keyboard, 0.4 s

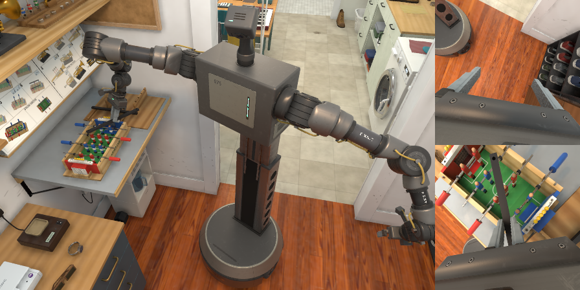R -551 986 1226, -34 89 -29, -67 0 75, 15. L 717 1171 655, 12 90 42, 99 -9 -10, 110. Base. Camera 2074, -1 70 72, 100 2 0

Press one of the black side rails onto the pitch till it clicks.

R> d1 s42 q16 l1 x15
